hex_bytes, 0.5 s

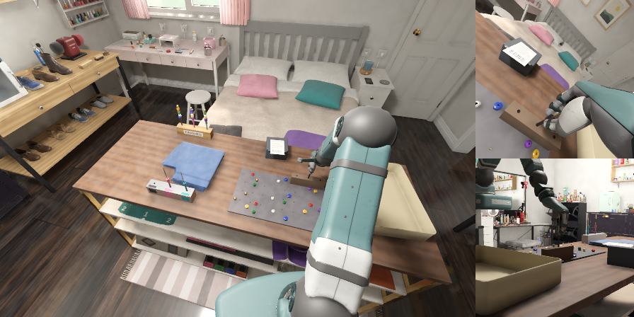R 343 735 644, 0 100 0, 33 0 94, 5, tips 16 34 124, 23 53 125, 7 54 126. Base. Head -8 47. Camera 1677, 0 72 70, 100 0 0

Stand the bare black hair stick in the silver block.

87F7D047C8138137D7FFF7F581E7F08008008007FA7ED7F4800800800800800
